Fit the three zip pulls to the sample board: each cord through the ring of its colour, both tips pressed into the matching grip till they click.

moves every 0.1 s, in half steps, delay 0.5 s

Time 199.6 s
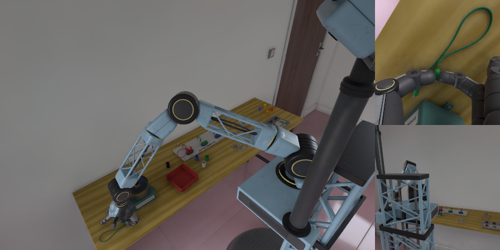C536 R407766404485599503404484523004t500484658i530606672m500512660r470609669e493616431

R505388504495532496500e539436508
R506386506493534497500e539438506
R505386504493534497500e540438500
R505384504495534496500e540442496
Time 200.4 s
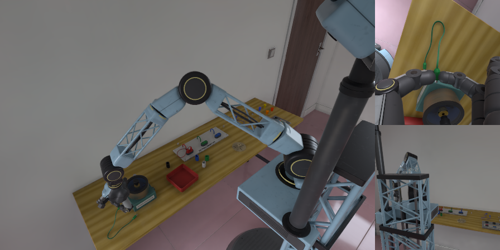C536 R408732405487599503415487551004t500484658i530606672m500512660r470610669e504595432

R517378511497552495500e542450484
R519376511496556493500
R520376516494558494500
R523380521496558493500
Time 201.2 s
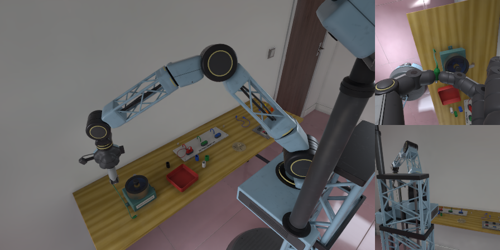C536 R414680408494600502464496593004t500484658i530606672m500512660r470610669e523571427

R559444565500544496500
R563450569500540496500
R567460578500538496500
R573470584498536497500
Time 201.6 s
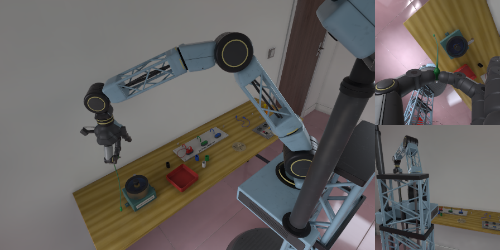C536 R421659415497600500504500600004t500484658i530606672m500512660r470610669e534562424

R579480592499534498500
R584486596501530497500
R586492599501528497500e556480513
R585496602501528497500
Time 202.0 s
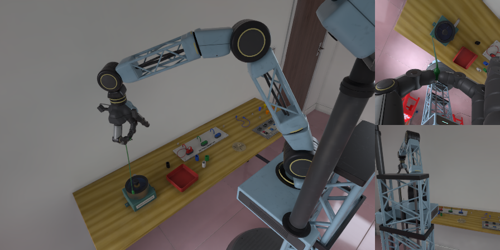C536 R434647429499600500535500594004t500484658i530606672m500512660r470610669e546554425

R588496603501530497500
R586494599501530497500
R586494599501528497500
R587496601501528497500
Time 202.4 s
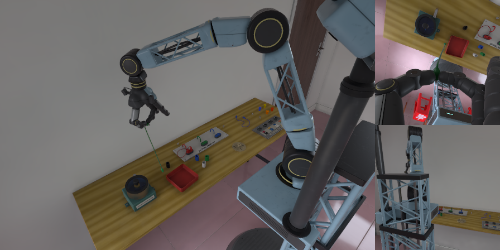C536 R451643449500600499557500582004t500484658i530606672m500512660r470610669e559548426

R587496601501530497500
R586496599501530497500
R584496600501528497500
R587494601501528497500
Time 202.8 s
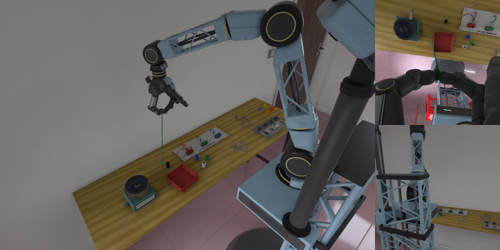C536 R470642471501600499574500567004t500484658i530606672m500512660r470610669e571544428

R587494601501528497500
R586496599501530497500
R586496599501530497500
R586496599502528499500
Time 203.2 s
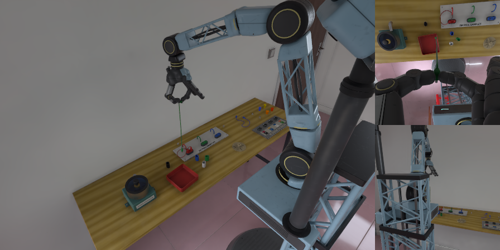C536 R488642493502600498587499550004t500484658i530606672m500512660r470610669e577543429

R587496601503528498500
R580496594502528496500
R550498558501518497500
R517500520
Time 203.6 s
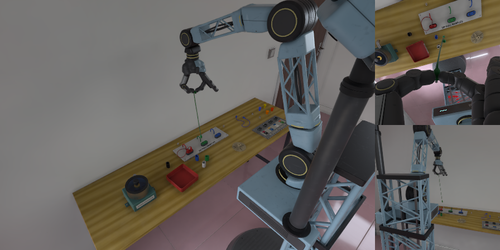C536 R507641515503600497596498530004t500484658i530606672m500512660r470610669e580543434

hold
hold
hold
hold
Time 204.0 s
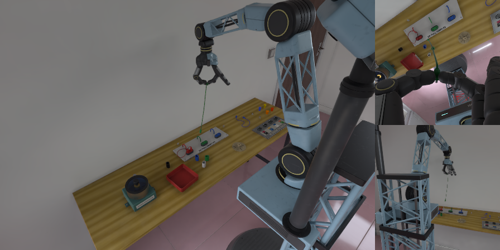C536 R524640535503600497600497509004t500484658i530606672m500512660r470610669e581545441

hold
R497500499
hold
hold
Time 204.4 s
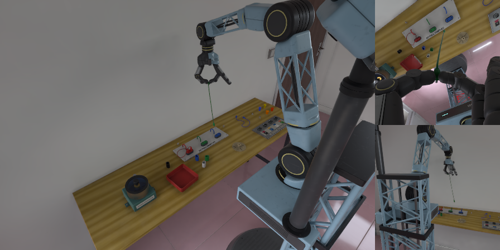C536 R525640536504600497600497509004t500484658i530606672m500512660r470610669e581545442

hold
hold
hold
hold
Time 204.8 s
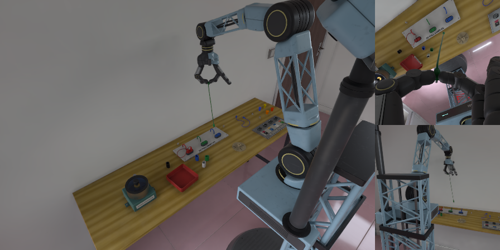C536 R525640536504600497600497509004t500484658i530606672m500512660r470610669e581545442

R536498541500512500500
R572496585502524499500
R590498606502530499500
R588500603499530498500
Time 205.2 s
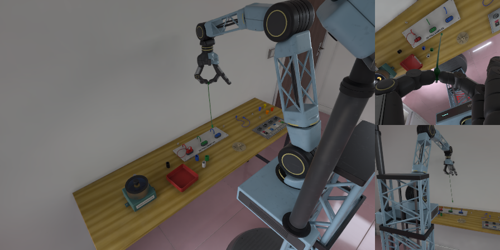C536 R525640536504600497600497509004t500484658i530606672m500512660r470610669e581545442

R585502598501528497500e505526566
R585508598501528497500
R585516595502528499500
R579526592503526498500
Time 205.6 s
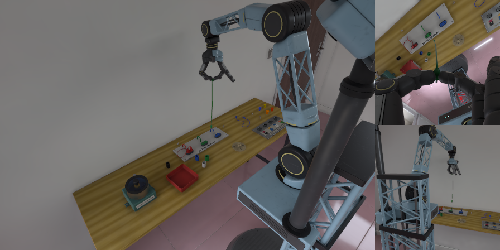C536 R534639548504600497600496497004t500484658i530606672m500512660r470610669e581546446

R574540588503526498500
R573552586503524498500
R567562578501524497500
R558566567501522497500
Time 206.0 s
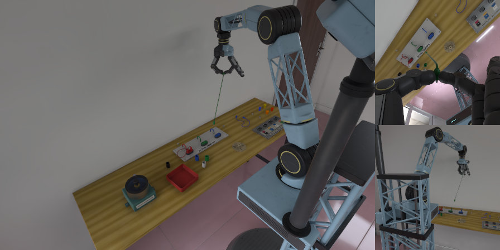C536 R553640569504600496597495476004t500484658i530606672m500512660r470610669e581552460

R542574554503520498500
R532580541503518498500
R520582530502516499500
R511584524501516497500
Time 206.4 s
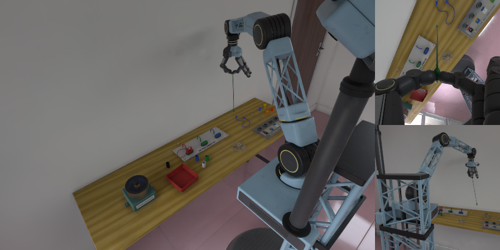C536 R569649588505600496591494458004t500484658i530606672m500512660r470610669e581561476

R504584514501514497500
R494584506501514497500
R483584492501512497500e485522517
R470586479499510498500
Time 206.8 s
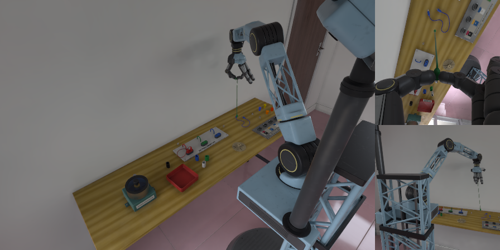C536 R578666599506600495583493445004t500484658i530606672m500512660r470610669e581572489

R459584470499508498500
R453584464498508497500
R452586462498508497500
R452586462499508498500
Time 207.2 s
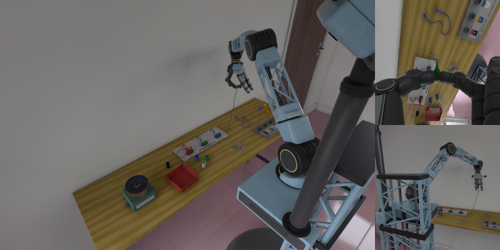C536 R578684602507600494577491436004t500484658i530606672m500512660r470610669e579580496

R452582462499508498500
R452582462499508498500
R450582463498508497500
R449582462498506497500
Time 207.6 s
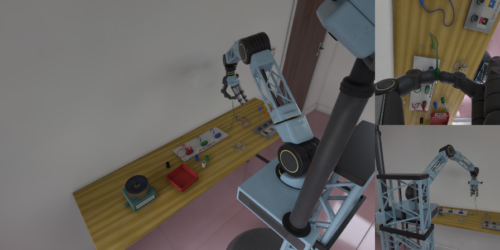C536 R569703595508599491572488432004t500484658i530606672m500512660r470610669e573584497

R446580461499506498500e466532506
R446578464
R446574468500504500500
R443572470499504498500
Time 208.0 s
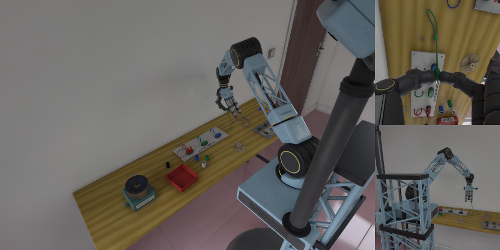C536 R558721587509599490568486428004t500484658i530606672m500512660r470610669e564589498

R442568476499504498500
R445564481499504498500
R446560483500504500500
R443552482500504500500
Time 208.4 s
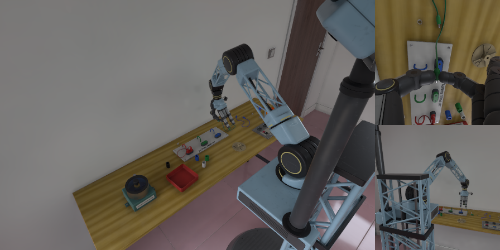C536 R547739579510599488565485425004t500484658i530606672m500512660r470610669e556596499

R446540480
R451528477
R453518476
R457514473e482506490
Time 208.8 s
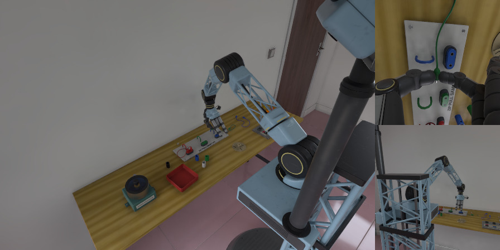C536 R535753574511599487562483423004t500484658i530606672m500512660r470610669e547606500

R460512476
R468508480
R475504483
R481502486e480504487
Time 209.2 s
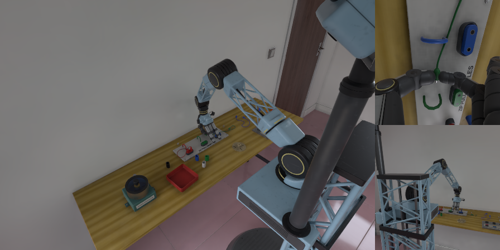C536 R523761570511598486561483422004t500484658i530606672m500512660r470610669e539613499

hold
R498500497
R500500500
hold
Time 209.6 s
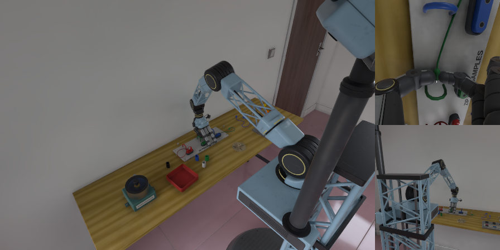C536 R516764565511598487561483422004t500484658i530606672m500512660r470610669e535614497

hold
hold
hold
hold
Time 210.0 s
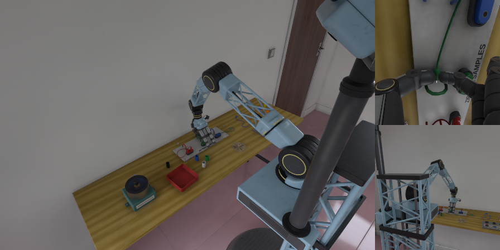C536 R514764563511599487561483422004t500484658i530606672m500512660r470610669e533614495

Rt500503499i500504497m500495498r500501499
Rt500501499i500502499m500498499
Rt500499500i500501500m500501500r500501500
Rr500502499
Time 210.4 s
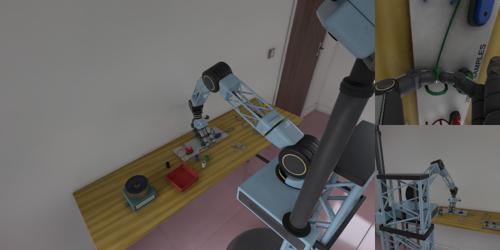C536 R514764563511599487561483422004t500484658i530606672m500512660r470610669e533614495

Rt500499500m500501500
Rt500498500i500499500m500502500
Rt500497500i500501499m500504500r500501499
Rt500497500m500505500
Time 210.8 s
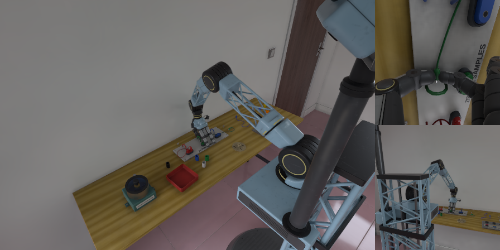C536 R514764563511599487561483422004t500484658i530605672m500512660r470607671e533614495

Ri500507496r500505496
Ri500511493r500510493
Ri500514490r500511491
Ri500508494r500510492
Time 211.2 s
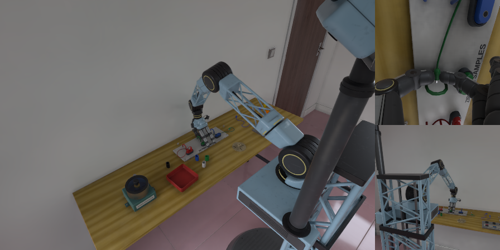C536 R514764563511599487561483422007t500483658i530605672m500513660r470610669e533614495

Ri500505496
Ri500505496r500504497
R504502502i500505495
R512504511r500501499
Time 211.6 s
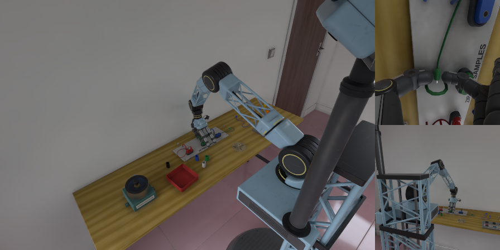C536 R514764563511599487561483422014t500480658i530614666m500518660r470616665e533614495

R520504520i500504496
R523506521
R521506517i500505496
Ri500505496
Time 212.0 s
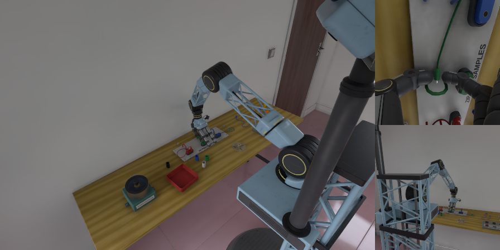C536 R514764563511599487561483422014t500480658i530621661m500518660r470624658e533614495

R507504503t500499502i500505496
Ri500502498
Rt500498503
Rt500499502m500498500
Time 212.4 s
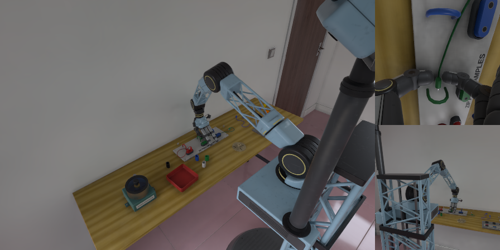C536 R517764567511599487561483422013t500481657i530620661m500518660r470623658e534616497

Rt500503501m500495500
Rt500504501m500495500
Rm500495500
Rt500503501m500494500
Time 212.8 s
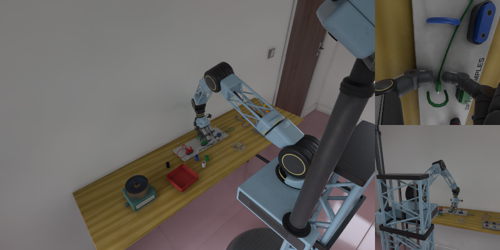C536 R518764568510599487561483422013t500482657i530624657m500518660r470623659e535616498

Rt500503501m500495500
Rt500503501m500494500
Rt500503500m500494499
Rt500504500m500494499
Rt500504500
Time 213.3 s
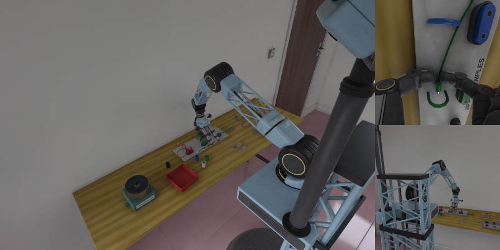C536 R519764568510599487561483422005t500485657i530625657m500513660r470623659e535616498

Rt500504500m500495499
Rt500500499m500498499
Rt500504497i500497502m500491495r500500499
R497506495t500509494i500493506m500483489r500497503
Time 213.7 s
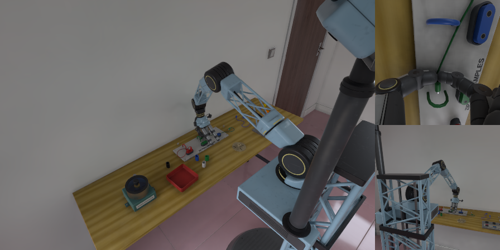C536 R519764568511599487561483422000t500488658i530625657m500508661r470623659e535616498

R493504493t500513492i500493506m500478485r500493506
R488504489i500492506r500492506
R483504485i500492506r500491506
R482504483i500492506r500493505
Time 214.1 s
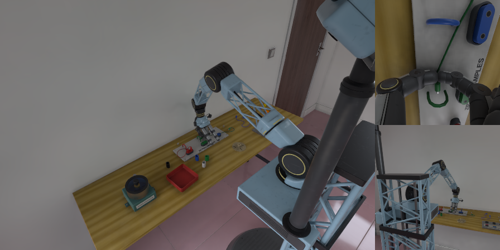C536 R519764568511599487561483422000t500489659i530625657m500507661r470623659e535616498

R482504483i500492505r500492505
R483504485i500492505r500492505
R485504488i500492505
R490504492i500492505r500494503
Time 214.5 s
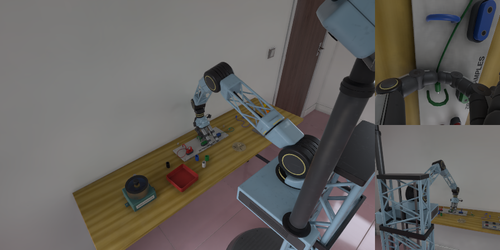C536 R517764567511599487561483422000t500489658i530618663m500507661r470617664e534616497

R497504495i500492505r500495503
Ri500494503r500495502
Rr500496502
hold
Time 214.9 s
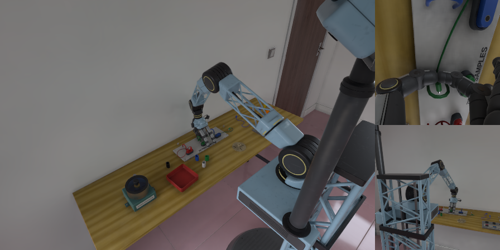C536 R514764565511599487561483422000t500489658i530608670m500507661r470606671e532615495

Ri500499500r500498501
Rt500508494i500505497m500485489r500504498
Rt500499497i500517490m500498495r500516491
Rt500492500i500521486m500509499r500519488
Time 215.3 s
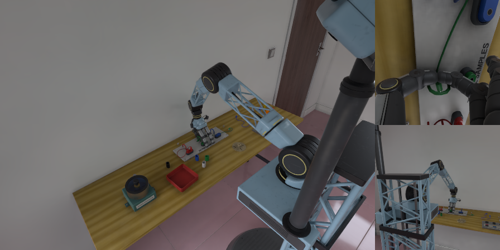C536 R513764564511599487561483422000t500489658i530599675m500507661r470600674e532615495

Rt500491501i500519487m500511500r500516489
Rt500490502i500514490m500511501r500512491
Rt500492502i500508494m500505501r500511491
Rt500493502i500505496r500507494
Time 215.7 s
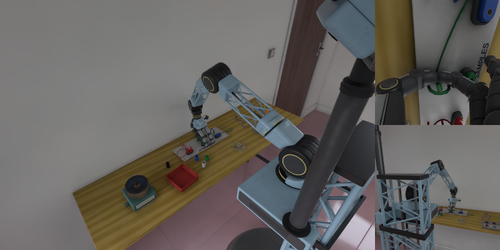C536 R513764564511599487561483422000t500489658i530597675m500507661r470598675e532615495

Rt500494502
Rt500494503i500501499r500503497
R500502500
R500494500
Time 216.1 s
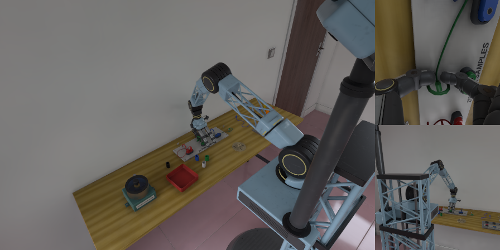C536 R513764563511599487561483422009t500483657i530620661m500516660r470618663e532615495

R500486500
R500470500t500499502
R496456498498500501500t500503500
R485460488496502505500t500504499
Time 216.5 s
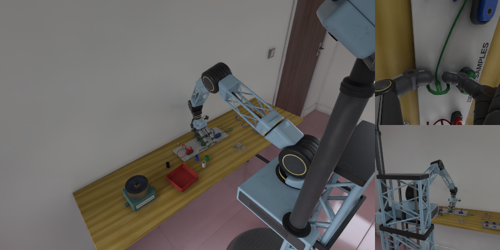C536 R513764563510599487561483422015t500480656i530625657m500518660r470622660e532615495

R471472478494502506500
R470484476494502506500
R475490480494502506500
R489494490
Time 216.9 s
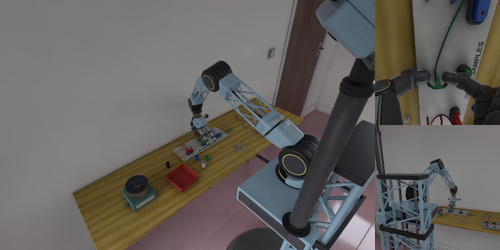C536 R513760563510599487561483422019t500476659i530625657m500518660r470622659e532613494

R496498498
hold
hold
R503506501503502491500
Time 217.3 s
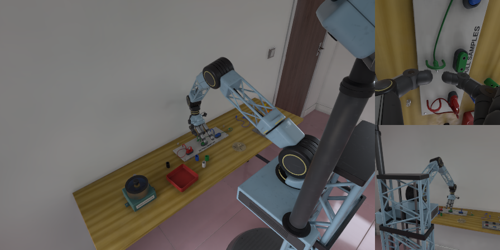C536 R507754559506598483560483422015t500479658i530625657m500518660r470622659e533608492

R503514498510504482500e440526463
R500524496515508471500
R500530493518510465500e407558437
R502532496516508470500e416562440
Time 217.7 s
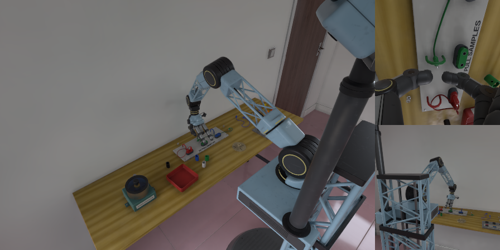C536 R506754558505598482560483422015t500479658i530625657m500518660r470622659e534608492

R501530497511504481500e431560449
R502524499507502488500e454548466
R501518502e475530480
R503512501e488518493
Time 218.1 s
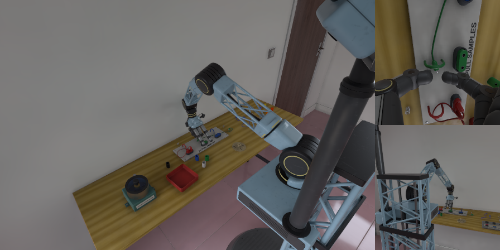C536 R507757558519597489554480418015t500479658i530625657m500518660r470622659e524612485

Re494510499
Rt500498501
R503502501
Rm500499500r500502498
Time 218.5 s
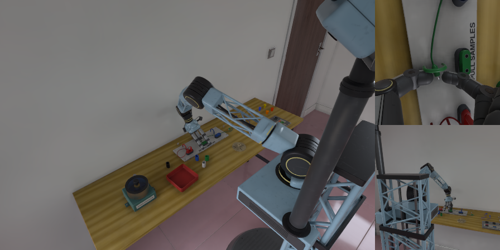C536 R507763557531595495549479415014t500481657i530625657m500518660r470622659e510624475

Rt500502501m500496500
Rt500504501m500495500
Rm500495500r500503497
Rt500504501m500495500
Rt500504500m500495500
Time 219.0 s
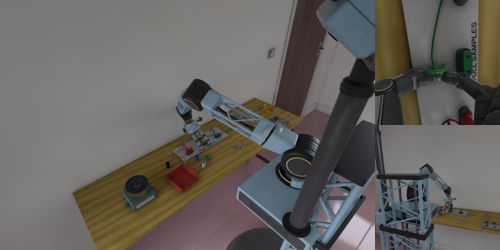C536 R507764557531595495549480415014t500480657i530625657m500518660r470622659e508626474

Rt500504500m500500499
Rt500501499i500499501m500498498
Rt500502498i500495504m500495497r500501499
Rt500503497i500493506m500491496r500496503
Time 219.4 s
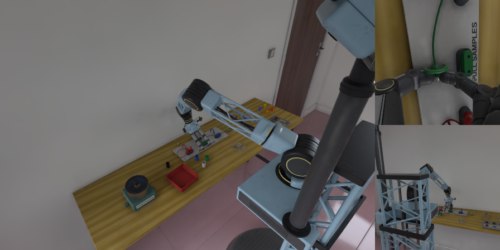C536 R507764558531595495549480415007t500483658i530625657m500513660r470621660e508626474

Ri500493506m500492496r500493506
Rt500505497i500492506m500492496r500493506
Ri500492506r500495504
Ri500492506r500495503
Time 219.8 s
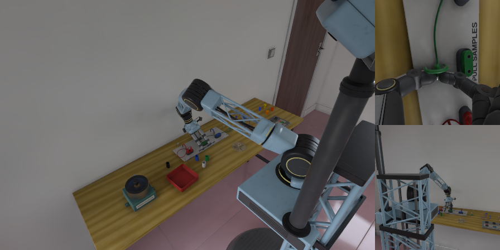C536 R507764558531595495549479415005t500484658i530624657m500512660r470621660e508626474

Ri500492505
R500502500500498500500i500492505r500498501
R496502498500496500500i500492505r500495503e492506491
R488500496498494501500i500492505r500493504e486512485
